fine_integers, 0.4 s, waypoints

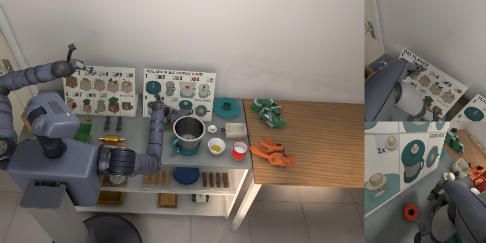R 585 -413 50, 1 0 -100, 36 -93 0, 30, tips 16 16 107, 16 78 108, 6 44 74, -10 40 66, -22 39 60. L 569 26 449, 47 -59 -66, -67 -73 17, 96, tips 15 12 123, 21 -106 124, 4 -106 125, -13 -107 122, -28 -104 102. Base. Camera -536 -444 1460, 63 0 -78, 5 -100 5
58462,-41264,5049,30869,5762,191,2999,1579,1582,10698,1587,7791,10770,636,4372,7403,-992,3980,6620,-2154,3863,5951,56920,2568,44950,23806,-8252,9647,9600,1503,1197,12309,2111,-10564,12424,397,-10618,12530,-1256,-10691,12154,-2815,-10438,10221,0,0,0

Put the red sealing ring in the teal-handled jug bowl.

59356,-41052,-362,30948,5521,69,3036,1571,1578,10690,1559,7801,10771,637,4373,7421,-997,3971,6619,-2130,3859,5948,56919,2578,44964,23801,-8253,9648,9600,1502,1195,12310,2111,-10562,12425,397,-10616,12531,-1257,-10692,12153,-2816,-10437,10222,0,0,0
